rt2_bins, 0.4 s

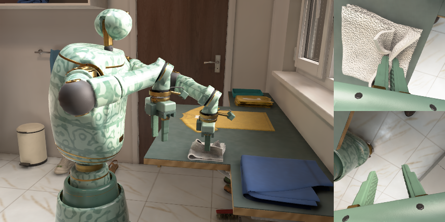R 387 -303 950, -1 0 -100, 71 -70 -1, 44. L 543 -105 843, 0 17 -99, -1 -99 -17, 5. Base. Camera 559 -1251 1289, -15 96 -26, 99 16 1

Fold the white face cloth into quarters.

0 128 128 128 128 128 128 153 128 127 126 129 128 128 255 128 128 128
